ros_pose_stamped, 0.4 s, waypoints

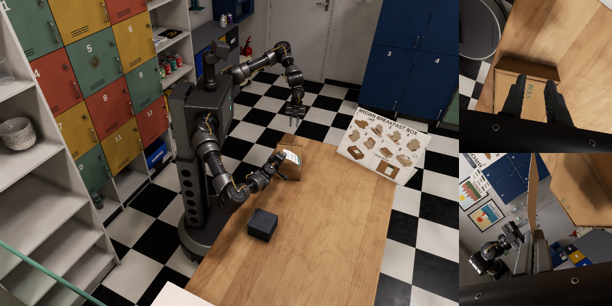R 461 -99 183, 35 92 -18, -36 -5 -93, 0. L 494 195 182, 0 -13 -99, 100 0 0, 26. Base. Camera 490 -1438 1305, -18 75 -64, 98 21 -3
right_pose: {position: {x: 0.4615, y: -0.0992, z: 0.1832}, orientation: {x: -0.724, y: 0.259, z: -0.012, w: 0.639}}
right_gripper: {position: 0.0003}
left_pose: {position: {x: 0.4942, y: 0.1948, z: 0.1820}, orientation: {x: 0.707, y: 0.704, z: -0.048, w: 0.046}}
left_gripper: {position: 0.0263}
base: {forward: 0.0000, left: 0.0000, turn_left: 0.000}

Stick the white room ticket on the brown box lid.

right_pose: {position: {x: 0.4599, y: -0.0219, z: 0.1599}, orientation: {x: -0.710, y: 0.316, z: -0.026, w: 0.628}}
left_pose: {position: {x: 0.4947, y: 0.1954, z: 0.1815}, orientation: {x: 0.707, y: 0.704, z: -0.049, w: 0.046}}
